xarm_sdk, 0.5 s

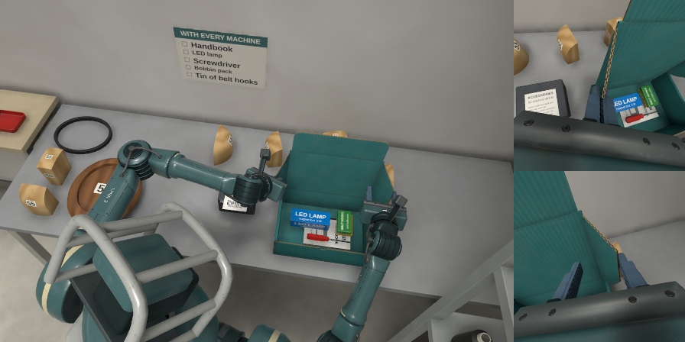R 636 -312 1036, 92 22 -33, 23 -97 1, 58. L 545 -29 1032, 72 -8 -69, -10 -100 1, 2. Base. Camera -63 -254 1964, 53 25 -81, 45 -89 2
right.set_servo_cartesian([636.3, -311.6, 1036.1, 177.5, -70.7, 16.0])
right.set_gripper_position(450)
left.set_servo_cartesian([544.9, -29.2, 1031.5, 179.3, -46.5, -5.2])
left.set_gripper_position(17)
base.move(0.0, 0.0, 0.0)

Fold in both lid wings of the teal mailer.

right.set_servo_cartesian([624.2, -301.9, 1033.7, 177.4, -70.4, 16.5])
right.set_gripper_position(447)
left.set_servo_cartesian([543.3, -40.9, 1027.6, 178.6, -45.2, 1.2])
left.set_gripper_position(0)
base.move(0.1, -0.2, 0.0)
